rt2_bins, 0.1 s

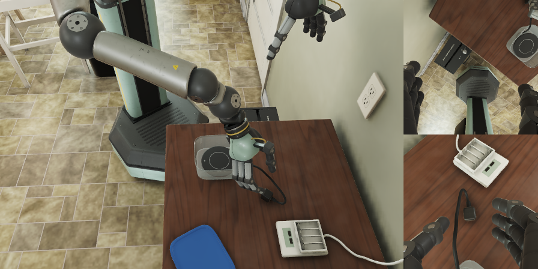R 793 -82 96, 60 13 -79, 19 -98 -2, 57, tips 0 -38 145, 23 37 147, 0 36 146, -23 36 146. L 627 128 324, 0 0 -100, 0 -100 0, 126, tips 0 76 145, 23 -74 147, 0 -74 147, -23 -74 147. Camera 1020 -442 813, -48 35 -80, 59 81 0

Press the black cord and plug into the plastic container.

0 131 130 125 125 127 134 138 128 128 128 128 128 128 128 128 128 128 128 128 128 128 128 128 128 128 0 128 128 128 128 128 128 128 128 128 128 128 128
